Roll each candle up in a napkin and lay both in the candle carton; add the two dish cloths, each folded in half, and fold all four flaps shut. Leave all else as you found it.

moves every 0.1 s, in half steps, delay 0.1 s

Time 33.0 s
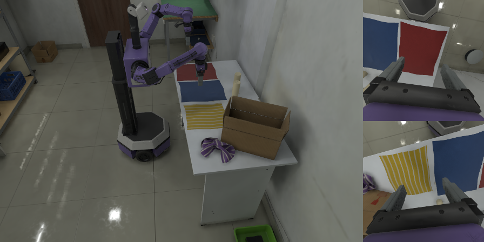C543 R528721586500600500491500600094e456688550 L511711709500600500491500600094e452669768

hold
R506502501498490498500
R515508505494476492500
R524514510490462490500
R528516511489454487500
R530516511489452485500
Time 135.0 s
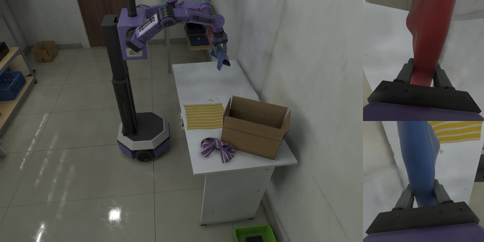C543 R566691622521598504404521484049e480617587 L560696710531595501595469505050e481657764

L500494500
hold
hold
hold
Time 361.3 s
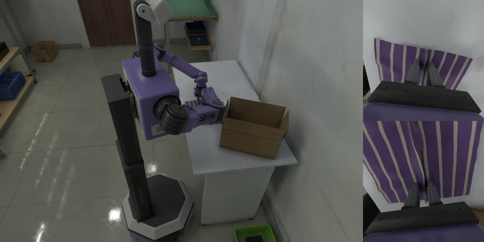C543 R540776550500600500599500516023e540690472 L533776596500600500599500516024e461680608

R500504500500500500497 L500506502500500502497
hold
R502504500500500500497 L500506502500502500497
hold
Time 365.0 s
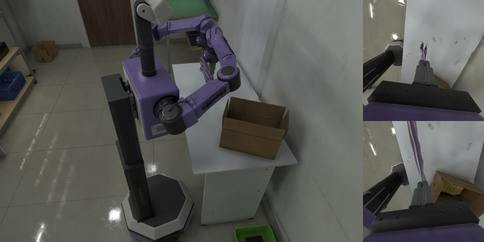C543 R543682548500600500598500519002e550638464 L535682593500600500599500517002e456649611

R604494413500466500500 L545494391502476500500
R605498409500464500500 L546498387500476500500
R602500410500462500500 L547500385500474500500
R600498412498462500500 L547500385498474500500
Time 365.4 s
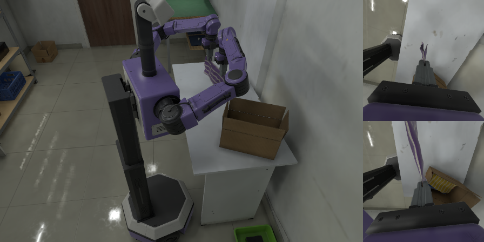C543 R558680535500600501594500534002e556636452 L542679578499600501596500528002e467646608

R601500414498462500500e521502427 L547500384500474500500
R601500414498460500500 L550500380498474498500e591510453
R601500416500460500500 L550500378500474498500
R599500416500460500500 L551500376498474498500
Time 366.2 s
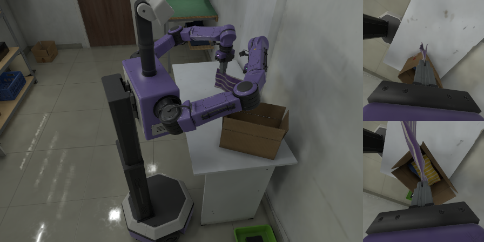C543 R589679509499600501572500570002e561636431 L558679541499600501584500554002e495646591

R588500428500462500500 L554500379500474498500
R586500427500462498500 L556500379500474498500
R584498429500462498500 L556500379500476498500
R581498430500464498500 L558498382500476498500
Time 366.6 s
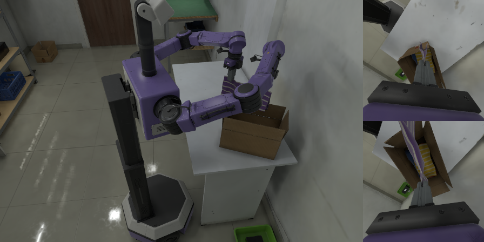C543 R604679498499600500556500583002e561635427 L566679522499600500575500566002e507646576

R581498432500464500500 L558498382498476498500
R574500437500466500500 L556500390498476498500
R554500453500474500500 L541500419
R530500474 L525500454500490498500
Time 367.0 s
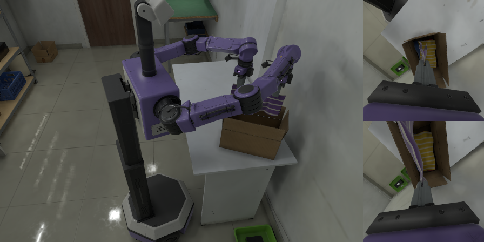C543 R616679487499600501538500592002e561635425 L575679504499600500566500575002e514645557

R510498492498494498500
hold
hold
hold
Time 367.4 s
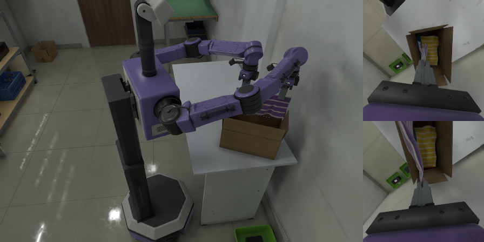C543 R620679484500600500532500595002e561636426 L579679498499600501563500578002e516645549

hold
hold
R500502498 L500500498
hold
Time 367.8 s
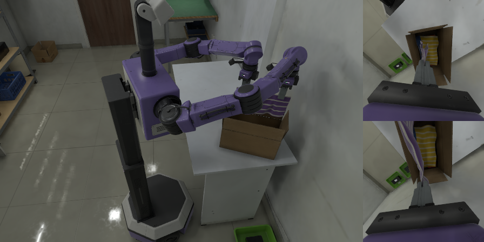C543 R620679484500600500532500595002e561635426 L579679498500600500563500578002e516645549

hold
hold
R500500498
hold
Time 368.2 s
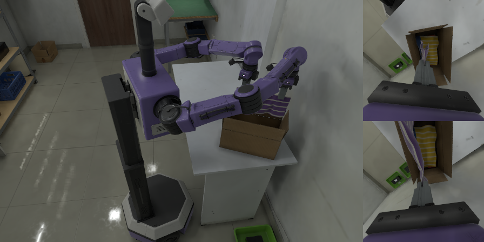C543 R620679484500600500532500595002e561636425 L579679498500600500563500578002e516645549

hold
hold
hold
hold
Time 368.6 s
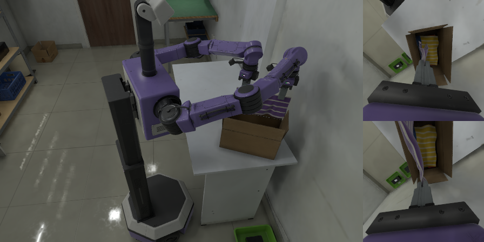C543 R620679484500600500532500595002e561636425 L579679498500600500563500578002e516645549

hold
hold
hold
hold
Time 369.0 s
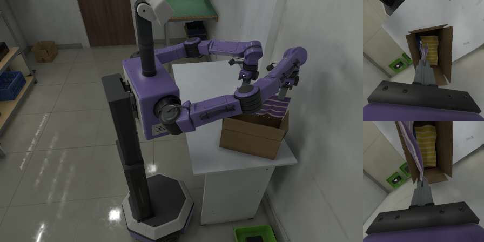C543 R620679484500600500532500595002e561636425 L579679498500600500563500578002e516645549

hold
hold
hold
hold
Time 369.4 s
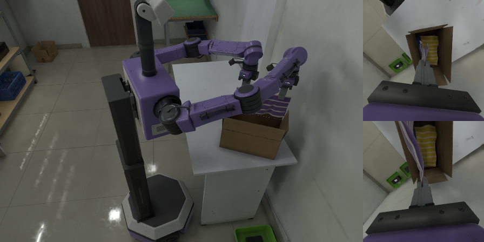C543 R620679484500600500532500595002e561636425 L579679498500600500563500578002e516645549

hold
hold
hold
R497528495 L497528495498512500500
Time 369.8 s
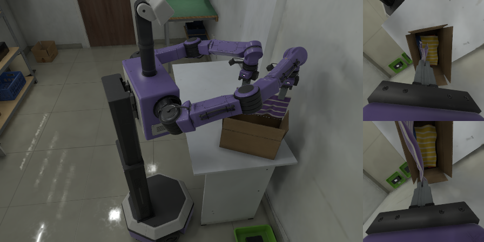C543 R620679484500600500532500595002e561636425 L579679498500600500563500578002e516645549

R496558491498500502500 L492558490498526502500
R495584487 L489584487496536501500
R495592485496500501500 L491592488496540501500
R495592485 L491592488496542501500
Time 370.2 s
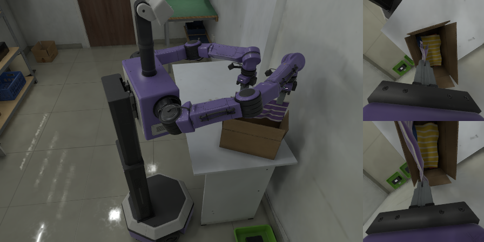C543 R620688482500600499532501595002e562638423 L578688496499600499572501569002e516649551

R495590487496500501500 L490590490496538501500
R494586488 L490588490496518501500
R496586489495500503500e506544491 L492586490496494501500
R496586491 L494586490495474503500
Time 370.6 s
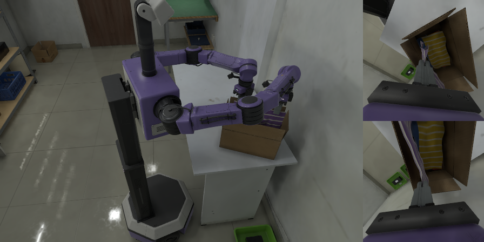C543 R619702480499600497533503595002e563644420 L576702495498600497583503556002e517658553

R496584491495500503500 L494584490495462503500
R496582491496500501500 L495582493497458503500
R496580491496500501500 L494580492497456503500
R497580493496500501500 L495580495497456503500
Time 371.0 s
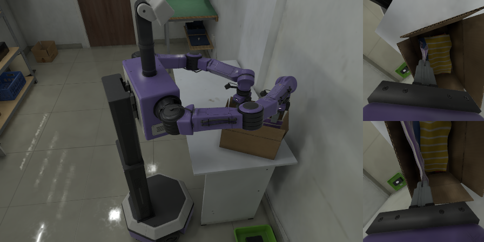C543 R619715479498600494532506594002e564651419 L576715493498600495571506570002e516667554

R498580498496500501500 L497580497495460503500
R504582509496500501500 L502582509495478503500
R507584522496500501500 L509582523496500501500
R509572531 L512572529496520499500
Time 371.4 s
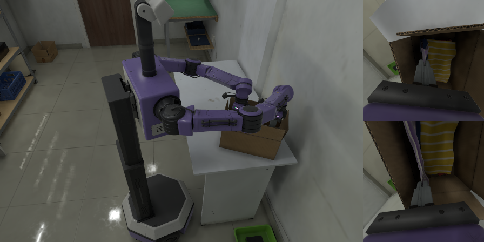C543 R619728479497600492532509594002e565657421 L575728493497600492556508582002e515676554

R509556533 L511556531498534498500
R508538527500500498500 L511540525503540497500
R506526520503498497500 L508528520505542495500
R505520513505500497500 L507520514507544495500
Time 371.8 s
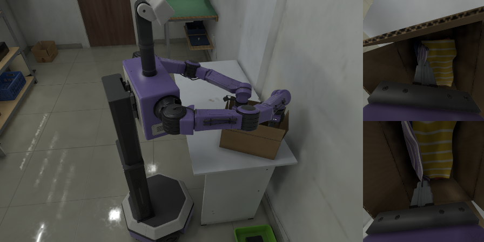C543 R620737483496600491532510594002e565662429 L577737498496600492569508572002e514680555

R503518513 L506516512507544495500
R504514511504500499500 L508514510509544496500
R504512511504500499500 L506512510509544496500
R502510509504500499500 L505510507509542496500
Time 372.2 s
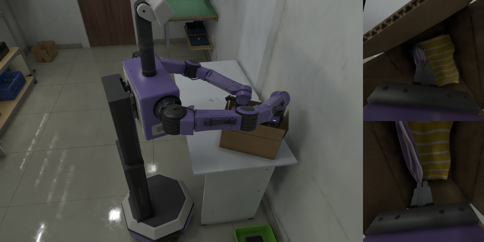C543 R621740485497600493532507594002e565664431 L578740500497600497584504554002e514679554

R503508507505500497500 L503508505507542495500
R501506504505500497500 L503506505507542495500
L503504505507542495500
R500502502504500499500 L501502504505530497500
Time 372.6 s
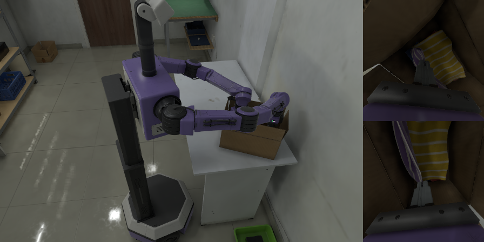C543 R621741486499600496532505594002e565665431 L579741501499600502594500533002e515678553

L500500502502518498500
hold
hold
hold
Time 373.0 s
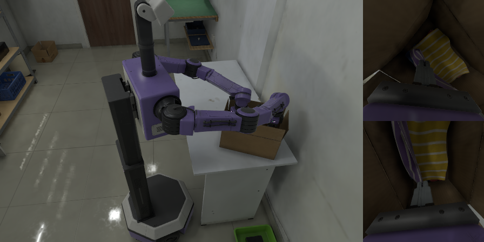C543 R621741487499600497532503595002e565666430 L579741501501600503597499523002e515677553

hold
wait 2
R500498502 L498500502
hold
hold
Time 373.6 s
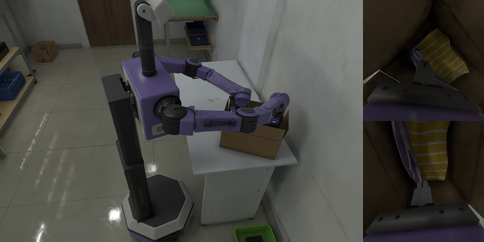C543 R621741487499600497532503595002e565666430 L579741501501600503597499523002e515677553

hold
hold
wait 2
R501504504504500499500 L501504504507510497500
R504508511509500498500 L504508509513520497500
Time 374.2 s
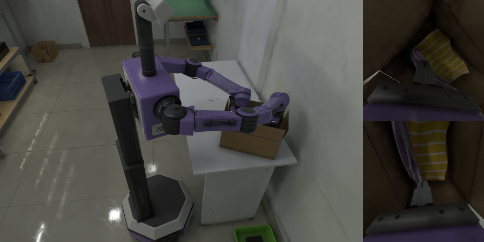C543 R621741487499600497532503595002e565666430 L579741501501600503597499523003e515677553

R504516517512500494500 L507514514519528496500
R507522522513500495500 L512520521521530497500
R510530527518500494500 L512528527524528495500
R513534534522500493500 L513534534526524496500
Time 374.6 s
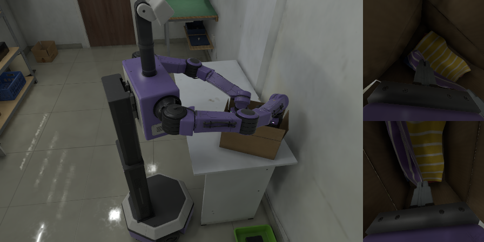C543 R622744489501600503532497595002e565667429 L580744503504599512600495509003e515676551

R515540540525500491500 L513540540528518494500
R516544547527500490500 L516544547528512492500
R518548549527500490500 L516546549527506492500
R516546547527500490500 L516546547522504493500
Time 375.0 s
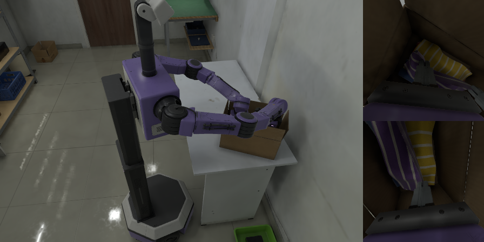C543 R624750496505599516532483593002e564672430 L582750510509596526600492498003e516677549

R512534536520500492500 L510534535515502495500
hold
hold
L500500502
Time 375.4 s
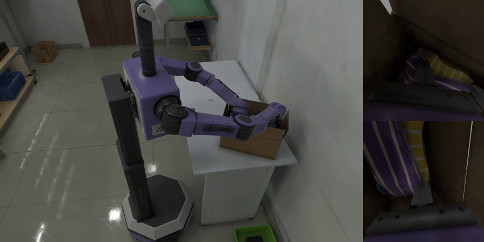C543 R626755501508596526531473591002e563678431 L584755515511593534599489496003e515679547

hold
hold
hold
R503504505504500499518 L500502502502498498523
R504504509507500497500 L502504502
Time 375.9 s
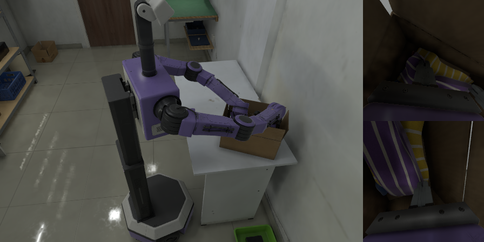C543 R626755501508596526531473591002e563678431 L584755515512593534599489496003e515679547

R502506509507500497500 L502504502
R501502506505500497500 L502502502502500500500
R502500509505500497500 L501500504
R503496513509500496500 L501498504502500498500
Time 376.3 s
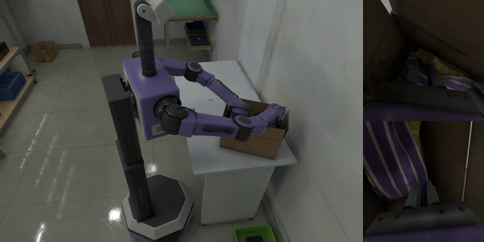C543 R626756502509595529531469590020e563679431 L584756516512593535599489497026e515679546

R506496518511500496500 L501496506502500498500
R507490516511500496500 L501492504
R505470507502500498500 L497470495496502501500
R497446495493500503500 L493446484488502506500
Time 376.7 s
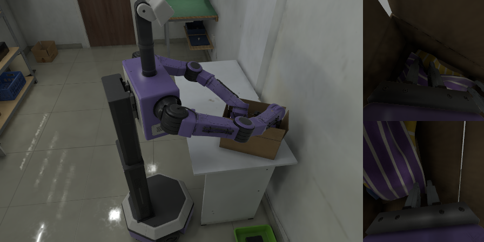C543 R627755505511593534530464588020e563680431 L585755516512592536599488496026e515679546

R491426475480500506500 L489428469477504509500
R485420460471500510500 L483420457471504512500
R482418451466500513500 L482420455468506513500
R483418449466500513500 L480418461468506513500
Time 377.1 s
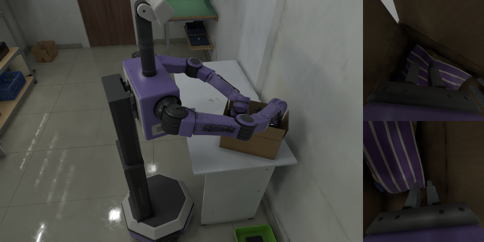C543 R626746502509596527531471591020e564674429 L583746513510596528600491496026e516674551

R486414454469500511500 L482416471471506512500
R488412460473500510500 L482412480473506510500
R493408470478500507500 L483408486477506509500
R493406478482500506500e502454511 L484408490482504508500
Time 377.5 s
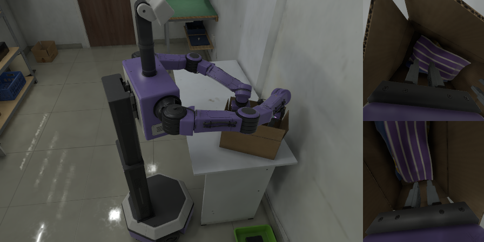C543 R624733495504599511532488594020e565664429 L580733507504599511600497493026e516670556

R495404485487500505500e498456508 L485406495486502507500
R494406488491500504500e498452508 L484408498
R498406491493500503500e496450507 L485406503493500503500
R497410493493500503500 L484412507
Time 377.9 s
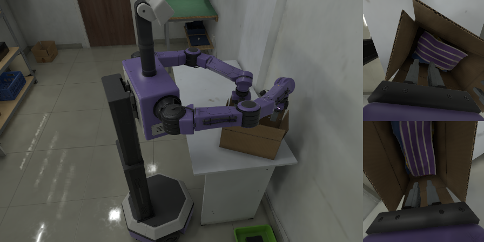C543 R623719492501600503532497595020e565656429 L578719506501600503600499492026e515663560

R497434497 L488434506496500501500
R498462500
L498486502
hold
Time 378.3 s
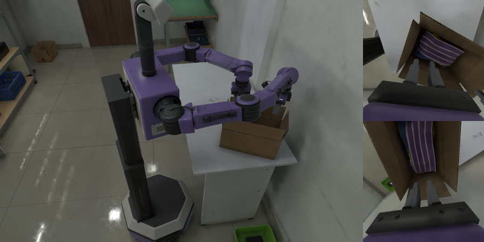C543 R623707491500600500532500595020e564650431 L576707507501600500600500492026e514657563

hold
hold
R509498496499500496500 L489500504502486502500
R520500492498500491500 L480500508502472502500
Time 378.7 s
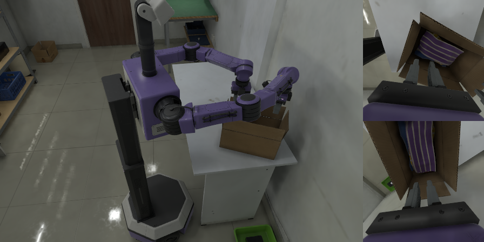C543 R623707491500600500532500595020e564650431 L576707507500600500600500492026e514657563

R529500490496500489500 L473502510503460503500
R533502489495500487500 L471502512503456503500
R533502489495500487500 L469502511503456503500
R533502489495500487500 L469500511503454503500
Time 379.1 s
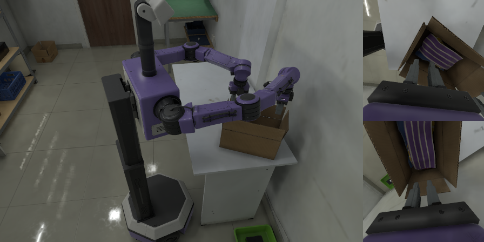C543 R627707490505600499532500595020e564650432 L573707508499600501600501508026e513658565

R534500487495500487500 L467500511502454502500
R536500488495500487500 L467500511502454502500
R536500488495500487500 L467500511503454503500
R536502488495500485500 L468500513503456503500
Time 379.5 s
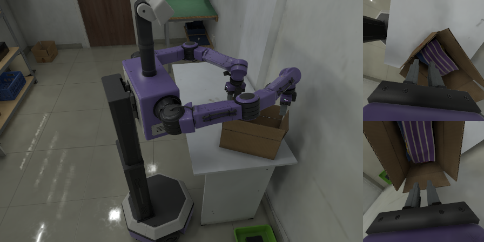C543 R632707488512599496532500595020e564650433 L568707510497600502594502533026e512659569

R533502489495500485500 L469500511503456503500
R533502489495500485500 L469500511503456503500
R533500489495500487500 L467502509503454503500
R533500489495500487500 L467502511503454503500e490520518
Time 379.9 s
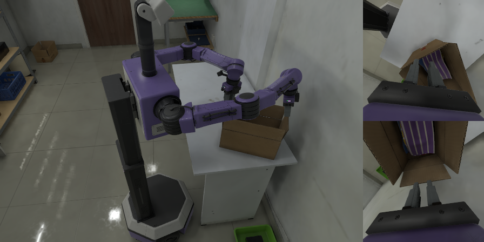C543 R638707486519598493532500595020e564650434 L563707511495600503584502555026e510661573

R533500489495500487500 L467502511503454503500
R536500488495500487500 L469502511503454503500
R536500488497500487500 L469500511503454503500
R534506487497500487500 L469506509503458503500
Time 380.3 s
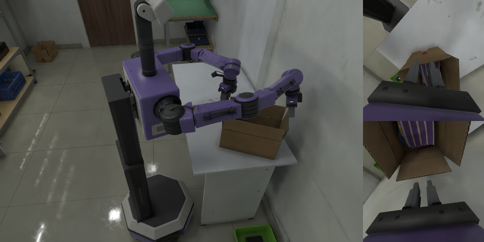C543 R643707484526596491532500595020e564651435 L558707513493600503567502574026e508664576

R529528490 L473524508502470502500
R522554493497500493500 L480550506
R515578495 L487574503
R506586499 L498584502500498500500
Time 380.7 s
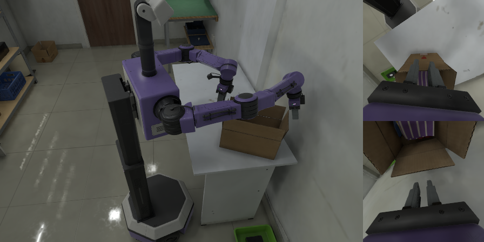C543 R648711483531594489532500595020e564654437 L553710514492600503552502585026e507667578

R491566502 L513564497
R478536507502500500500 L525538491
R465508510502500502500 L531510489
R456492513503500507500 L532498487498500498500
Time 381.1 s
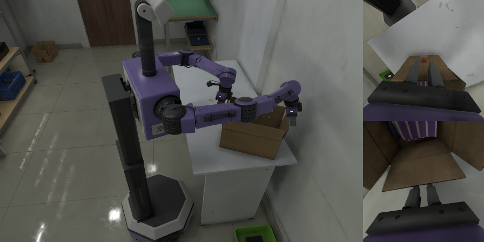C543 R647722483532594489532500595020e564659437 L554721514491600503551502586026e506674577

R449490515504500511500 L531494489499500496500
R449492517505500513500 L533494489
R448496519505500515500 L538496488499500496500
R451500518505500515500 L542498485499500496500
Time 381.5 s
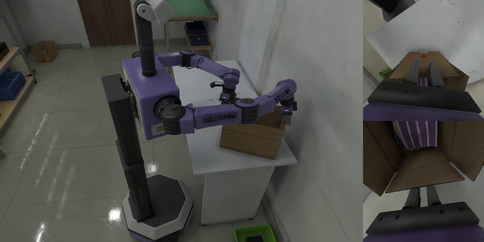C543 R640721485528596491532500595020e565656433 L559721512493600502551502586026e508673574

R451506516505500515500 L545504484497500493500
R453510516507500516500 L547510484
R456518515506500518500 L544518485497500493500
R460522515507500516500 L540522485
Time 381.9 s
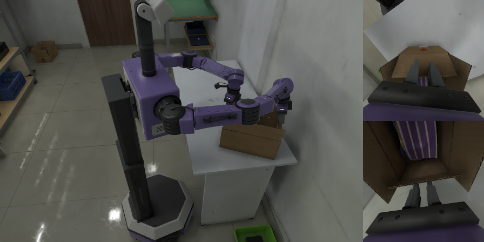C543 R633721488520598493532500595020e565655431 L566721510495600502551501586026e511673569

R471518512503500513500 L529518490499500496500
R482512506
hold
hold
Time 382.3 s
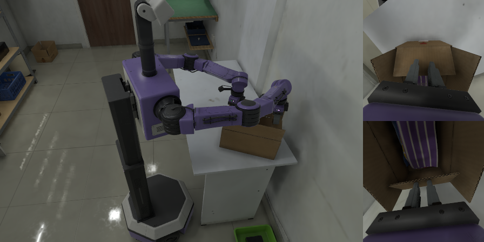C543 R628724490513599496532500595020e565657430 L572724508497600501551501586026e512674565

hold
hold
R491510504503500505500 L511512496500500498500
R482522506504500509500 L520524492498500498500
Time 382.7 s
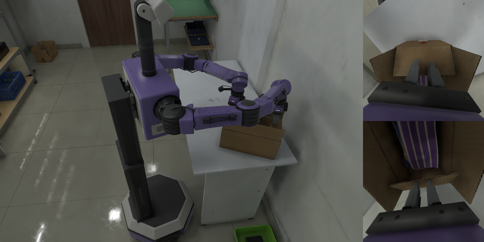C543 R627724490513599495532500595020e565657430 L572724508497600501551501586026e512674565

R475534509504500511500 L525536489
R476540507504500511500 L525542489499500496500
R480544508502500509500 L520546492
R484544507503500507500 L515548495
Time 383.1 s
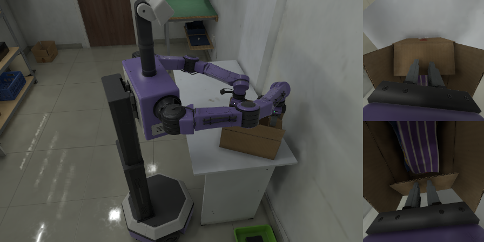C543 R624729491508600497532500595020e565659430 L575728507498600500551501586026e513676562

R489548504 L511548498
R494546501 L506544499
R498534500 L502532498
R500520500
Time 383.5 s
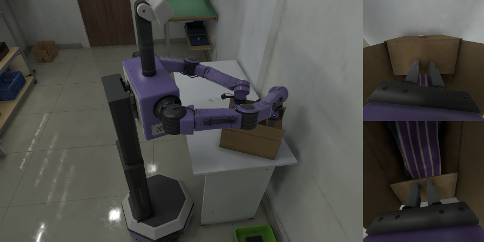C543 R622736491505600498532500595020e565663431 L577736507500600500551500586026e513680559

hold
hold
hold
R500498500 L500496500
R500484500 L500482500
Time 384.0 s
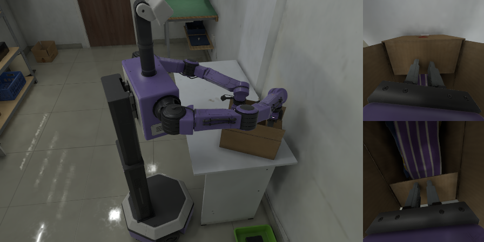C543 R622737491505600499532500595020e565664431 L577737506500600500551500586025e512681559

R500460500e502486492 L500458500
R500430500 L500430500
R498402500 L498402500
R498386500 L498386500
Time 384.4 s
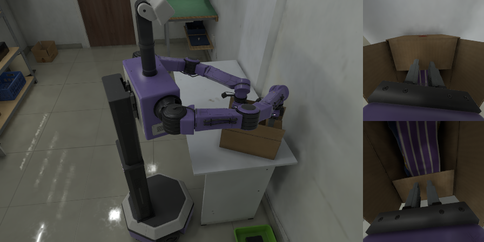C543 R622731491505600498532500595020e565662430 L577731506500600500551500586026e513678560

R500374500 L500376500
R500378500 L502378500
R500408500 L500408500
hold
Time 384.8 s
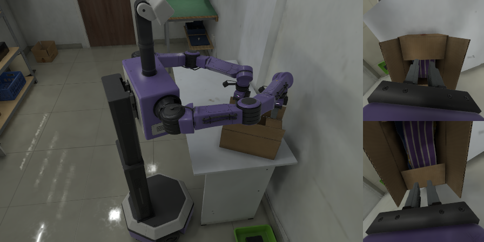C543 R622712491505600499532500595020e565653429 L577712506500600500551500586026e514668561

R500480500 L498480500
hold
R502500500
hold
